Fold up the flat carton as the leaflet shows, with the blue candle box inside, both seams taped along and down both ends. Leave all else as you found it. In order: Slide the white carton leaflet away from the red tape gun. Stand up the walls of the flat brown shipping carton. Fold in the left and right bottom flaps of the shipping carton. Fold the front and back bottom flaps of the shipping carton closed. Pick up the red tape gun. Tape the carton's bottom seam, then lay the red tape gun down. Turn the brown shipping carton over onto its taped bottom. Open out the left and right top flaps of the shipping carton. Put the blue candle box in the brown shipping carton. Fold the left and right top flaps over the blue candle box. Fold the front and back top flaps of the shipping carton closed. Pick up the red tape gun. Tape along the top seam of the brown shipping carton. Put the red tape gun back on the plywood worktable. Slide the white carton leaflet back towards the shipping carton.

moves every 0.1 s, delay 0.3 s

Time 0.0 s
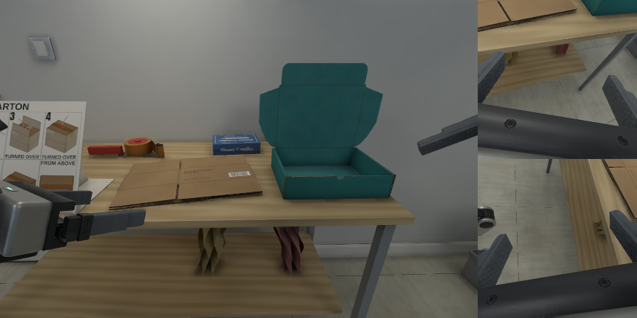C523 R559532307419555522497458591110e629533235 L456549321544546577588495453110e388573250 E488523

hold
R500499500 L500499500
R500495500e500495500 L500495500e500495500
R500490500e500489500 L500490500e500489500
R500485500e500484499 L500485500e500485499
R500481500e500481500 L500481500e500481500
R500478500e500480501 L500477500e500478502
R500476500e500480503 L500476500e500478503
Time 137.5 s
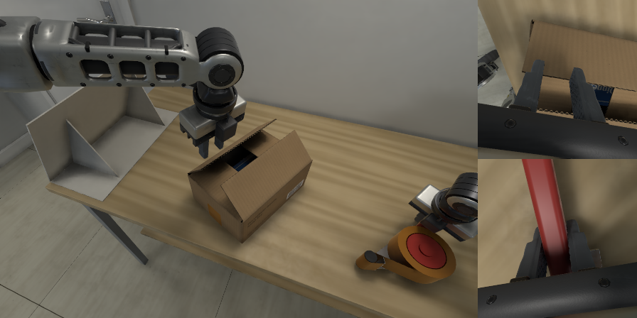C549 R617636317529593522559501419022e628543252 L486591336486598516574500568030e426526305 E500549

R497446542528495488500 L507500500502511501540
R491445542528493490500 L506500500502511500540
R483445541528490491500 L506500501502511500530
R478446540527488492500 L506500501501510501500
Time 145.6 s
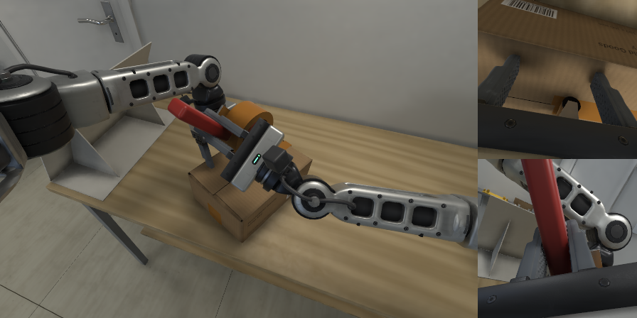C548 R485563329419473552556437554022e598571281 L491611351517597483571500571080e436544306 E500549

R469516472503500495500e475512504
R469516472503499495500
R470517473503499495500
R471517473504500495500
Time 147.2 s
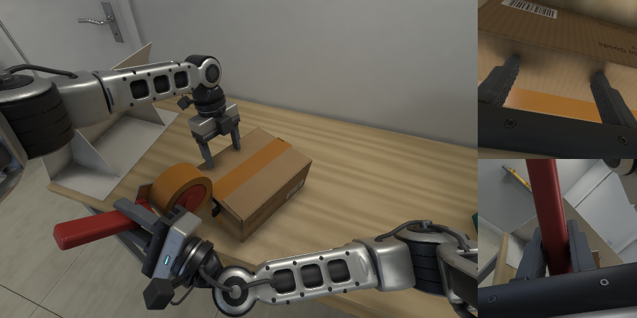C548 R452583296413482546538415538023e571587281 L491612351517597483571500571080e437544306 E500549

R502509505505500496500
R495506499
R487503491
R482498485
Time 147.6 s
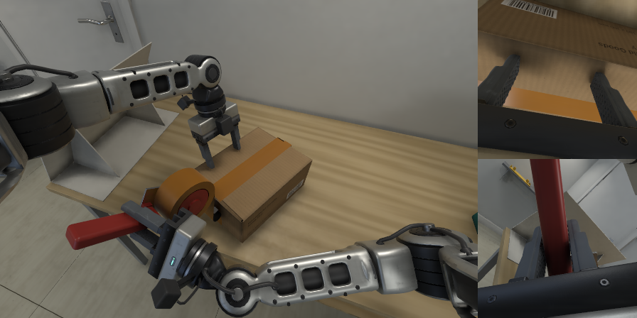C548 R453587297413483547537415538024e572587280 L491612351517597483571500571080e437544306 E500549

R484493485e483504499 L499510501
R493483490501500499500e491499504 L494500500
R501473496e500495507 L486488499500500500530
R504469497e503492509 L475481493500497499500
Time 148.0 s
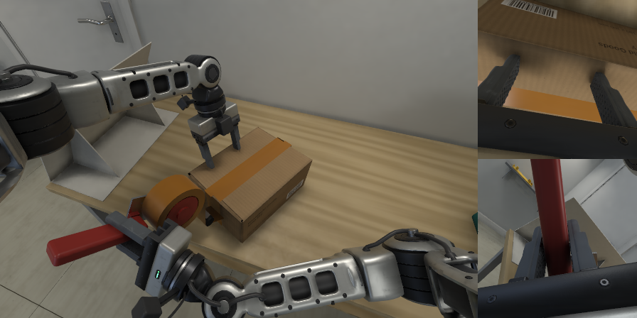C548 R448588293413483546535413535024e567589278 L491612350517597483571500571080e436544306 E500549

R508469498e505490511 L468480485499493497500
R521473511e520485512 L465482482498491497500
R535477526500500501500e537479511 L465483482498491497500
R542479533498500504500e545478506 L466483482497491497500
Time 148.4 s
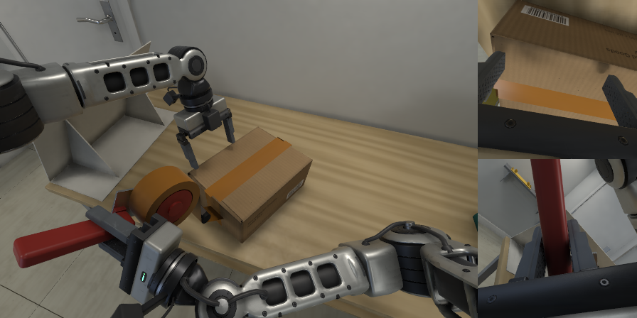C549 R448576289413484546535413535024e566588280 L483606348519597483568500573110e428541305 E500549

R542480534496500505500 L465483482497491497500
R541481534495500506500 L465483482498492497500
R542482534494501506500 L465483482498492497500
R543482535495501506500 L465483482497491497500
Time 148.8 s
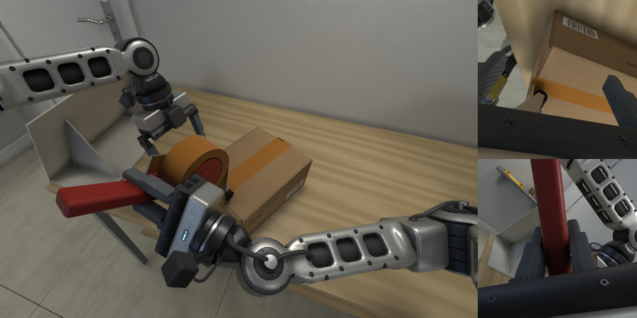C549 R463566300413482547538416538024e580580284 L468598339526595483557499582110e408538297 E500549

R540483533496500505500 L468484483497492497500
R525491520498500503500 L481491490498495499500e485493484
L494498497
R500500501500501500500
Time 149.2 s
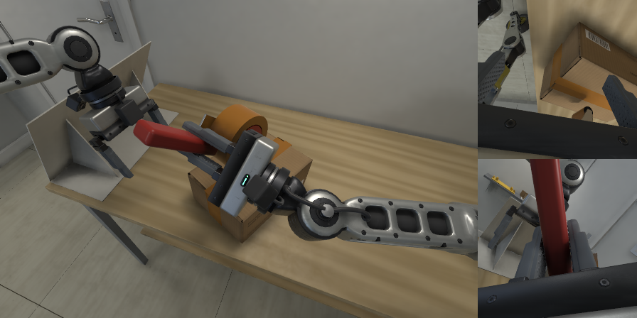C549 R482558316415478549546424546024e598572280 L452590331533593485545499589110e392536284 E500549

hold
hold
hold
hold
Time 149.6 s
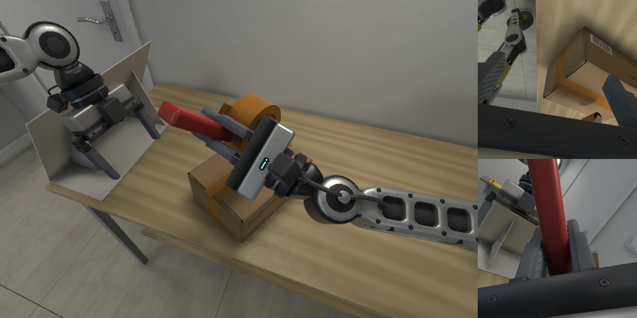C549 R486556319416478549548426547023e603570276 L449589330533593484542500591110e388534280 E500549

R523505501492493493500 L515503503500491500500
R546511502482487487500 L531505507500482500490
R556518504477489484500 L537505508500479501500
R554525507476495482500 L536506508500479501500
R554528510476500481500e525444481 L534507509500479500500
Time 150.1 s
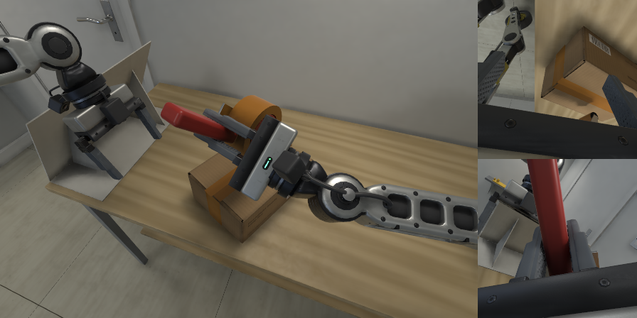C549 R490557319413484547543427554023e608567275 L452590330534593486537500593110e389534281 E500549

R558529512477504481500e518457478 L534506509500479500500
R561530512477508481500e513466479 L535506508500479500500
R561528512477511482500e509475482 L534506508500479500500
R562525510478513482500 L533506508500479501500
